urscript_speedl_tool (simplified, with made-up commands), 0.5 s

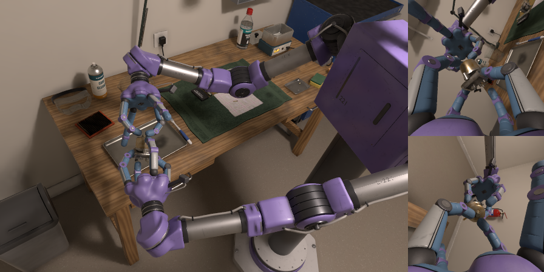R -121 705 608, 17 41 -90, -81 -45 -36, 14, tips 0 -17 163, 141 0 162, 0 17 163, -142 0 161. L -118 738 558, -26 0 96, 91 32 25, 38, tips 0 27 176, 60 0 179, -4 -30 178, -59 0 178. Camera 993, 8 75 66, 99 -10 0

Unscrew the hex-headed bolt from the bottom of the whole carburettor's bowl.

right: speedl(in_tool([0.002, -0.001, -0.001, -0.11, -0.11, 0.35]), a=5)
right: rq_move(236)
right: set_thumb([0.000, 0.000, 0.000])
right: set_index([0.003, 0.000, -0.002])
right: set_middle([0.000, 0.000, 0.000])
right: set_ring([-0.002, 0.000, -0.002])
left: speedl(in_tool([0.000, 0.000, 0.000, 0.00, 0.00, 0.00]), a=5)
left: rq_move(225)
left: set_thumb([0.000, 0.000, 0.000])
left: set_index([0.000, 0.000, 0.000])
left: set_middle([0.000, 0.000, 0.000])
left: set_ring([0.000, 0.000, 0.000])
